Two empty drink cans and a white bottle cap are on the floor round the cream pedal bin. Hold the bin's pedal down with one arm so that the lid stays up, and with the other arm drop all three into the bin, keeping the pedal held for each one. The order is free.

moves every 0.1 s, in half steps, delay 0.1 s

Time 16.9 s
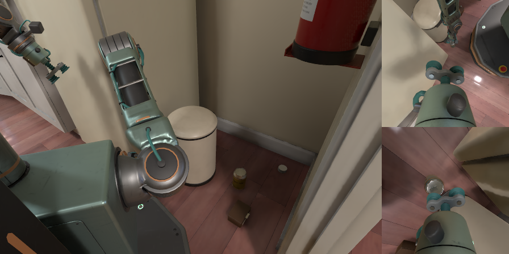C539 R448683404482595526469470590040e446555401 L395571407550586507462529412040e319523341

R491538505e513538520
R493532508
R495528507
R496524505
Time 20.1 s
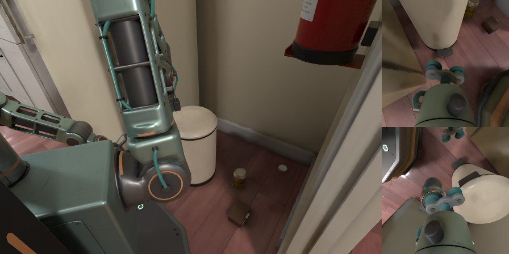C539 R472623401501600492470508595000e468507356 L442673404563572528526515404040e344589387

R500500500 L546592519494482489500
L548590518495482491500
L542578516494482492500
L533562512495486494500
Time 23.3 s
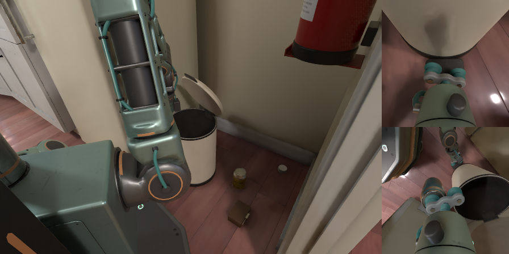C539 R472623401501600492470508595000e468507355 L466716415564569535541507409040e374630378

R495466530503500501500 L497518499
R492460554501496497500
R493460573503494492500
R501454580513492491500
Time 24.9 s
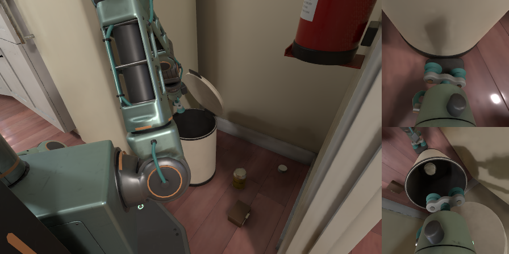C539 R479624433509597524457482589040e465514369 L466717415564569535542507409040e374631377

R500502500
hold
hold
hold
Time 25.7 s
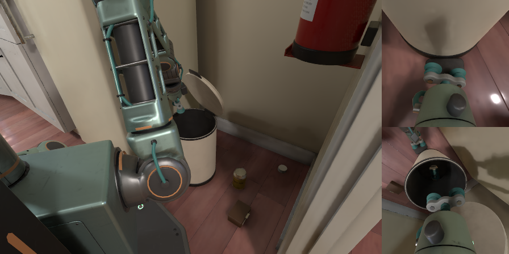C539 R479624433509596525457481589040e465514368 L466717415564569535542507409040e374631377

hold
hold
R523510484500502500500e504498500
R547520464501504502500e519494497
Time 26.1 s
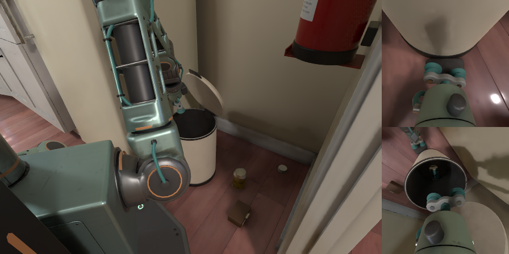C539 R479624433509596525457481589040e465514368 L466717415564569535542507409040e374631377

R565526448501506502500
R577530440501508502500
R583530439501510502500
R588532439501510502500
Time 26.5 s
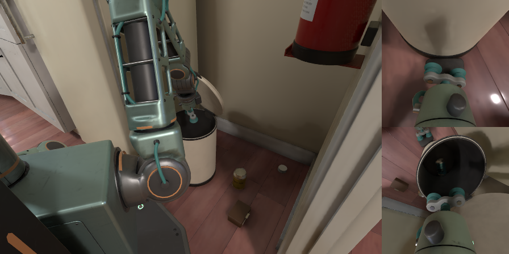C539 R494629421509596525462480590040e472512368 L466717415564569535542507409040e374631377

R589534445501510502500
R590536451498510501500
R588546461496510502500
R586558471496510502500
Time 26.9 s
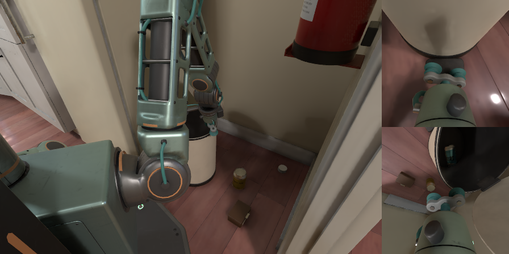C539 R515637409509596525470479593040e492515370 L466717415564569535542507409040e374631377

R578572484496510502500
R568582496495508503500
R561590504495508503500
R556596507495506503500
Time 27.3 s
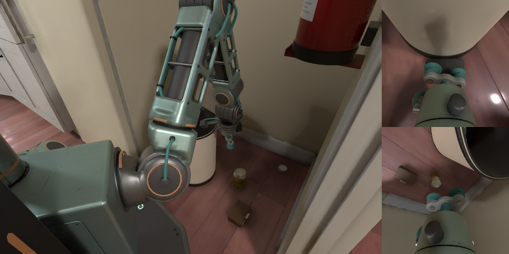C539 R529654408508597521477481595040e509527381 L466717415564569535542507409040e374631377

R548598511496506502500
R543596514497506504500
R536582513498504505500
R531568511498504505500
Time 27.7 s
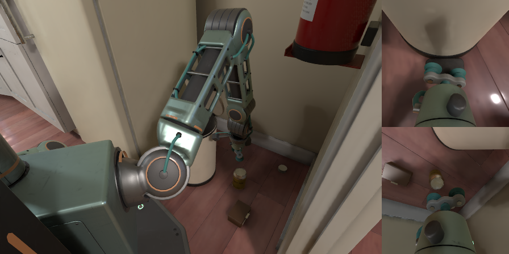C539 R539673410506598519481483597040e522545390 L466717415564569535542507409040e374631377

R517538507
hold
hold
R500500500
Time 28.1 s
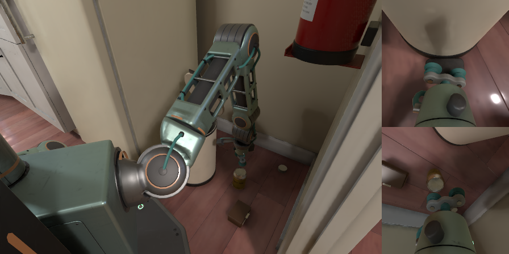C539 R541678411505598518482483597040e524550391 L466717415564569535542507409040e374631377

R500506500
R496524502
R495542503500500500460
R495550503
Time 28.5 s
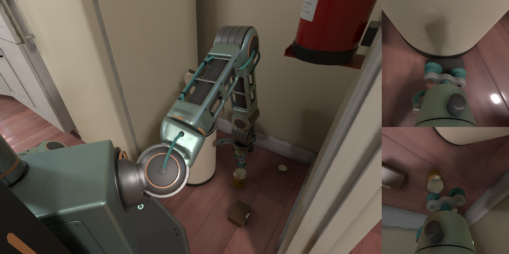C539 R541681412505598518482483597040e525552392 L466717415564569535542507409040e374631377

R496548505
R498542505
R500534504
R501528506
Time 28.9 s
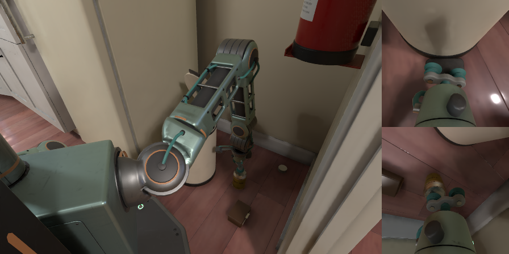C539 R540690412505598518482483597000e527561395 L466717415564569535542507409040e374631377

R500524504
R499516503
hold
hold
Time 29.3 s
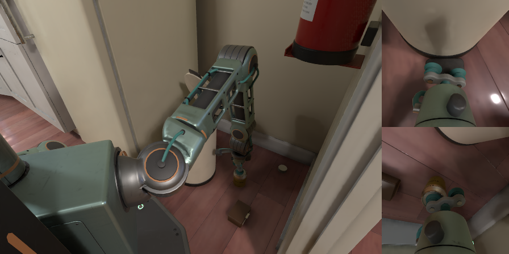C539 R540694413505598518482483597000e527565397 L466717415564569535542507409040e374631377

R499478498502498499500
R499450494
R494422485505494497500
R489406479504492495500
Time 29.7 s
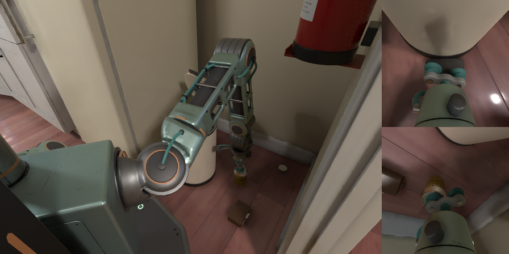C539 R540685411506599516480486597000e524556395 L466717415564569535542507409040e374631377

R483398475503490494500
R476398476503488494500
R469400480503490492500
R462400488502492490500
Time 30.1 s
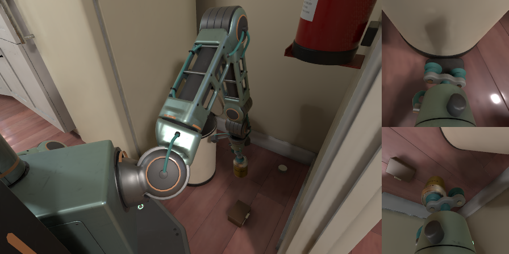C539 R535663406511598515473488595000e512535387 L466717415564569535542507409040e374631377

R456400494502494490500
R454402499502494490500
R451406501501494488500
R448404500500494487500
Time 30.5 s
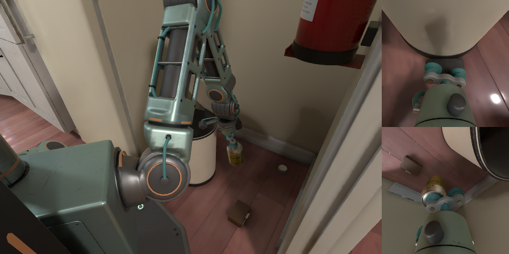C539 R527644405519597513469493595000e497522380 L466717415564569535542507409040e374631377

R445406504499494489500
R442408510499494489500
R438412519502494490500
R434418530503494492500
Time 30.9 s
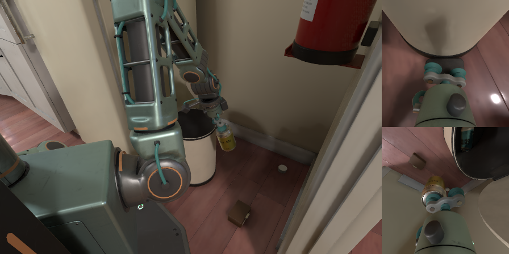C539 R513622407530595510465501594000e469510362 L466717415564569535542507409040e374631377

R431430545503494496500
R428444556504494500500
R428472565510494506500
R426500570515494512500
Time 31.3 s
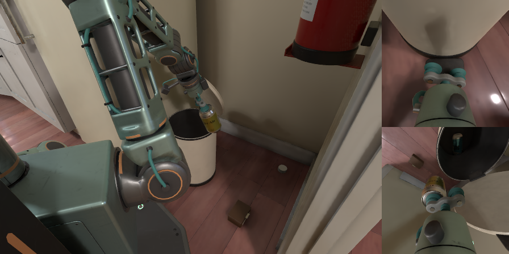C539 R500610416533594510463503593000e458509356 L466717415564569535542507409040e374631377

R430532570516496519500
R436554563518496522500e518516547
R451564548518496522500
R464558535516496519530
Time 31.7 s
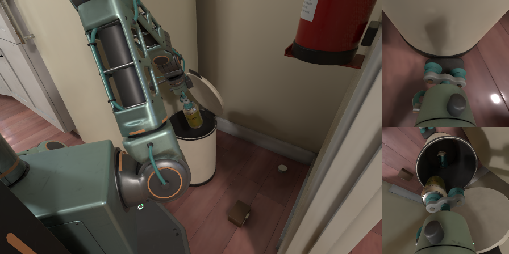C539 R486618429522596518462492592000e458512363 L466717415564569535541507409040e374631377

R482536518
hold
hold
R500502500
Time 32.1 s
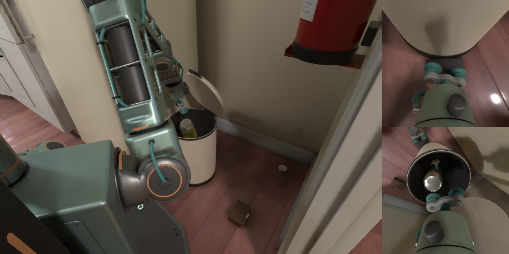C539 R482624432516596522461485591040e460515369 L466717415564569535542507409040e374631377

hold
hold
hold
hold
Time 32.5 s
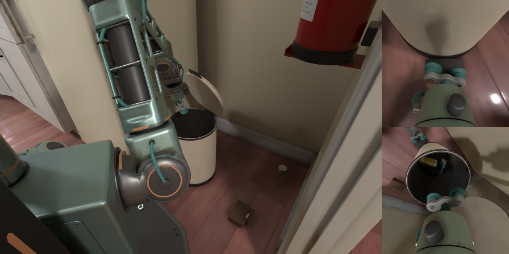C539 R482624432515596524461484591040e461515369 L466717415564569535541507409040e374631377

hold
hold
R524510485503502501500
R550522470503506501500
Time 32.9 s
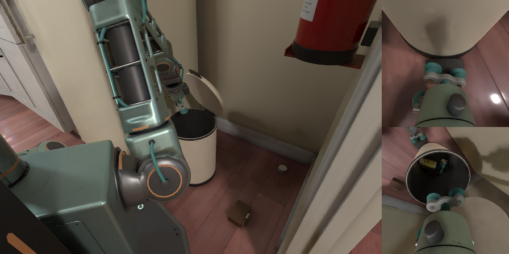C539 R484624431515596524462483591040e462514368 L466717415564569535541507409040e374631377

R571530454504508500500
R582536446504510500500
R589538442504512500500
R592540443504512500500
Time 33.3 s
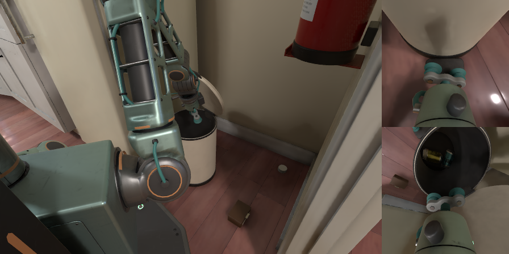C539 R500631420517595527468480593040e472514370 L466717415564569535542507409040e374631377

R593544449504512500500
R593546458504512500500
R595552471502512499500
R596558481500512500500
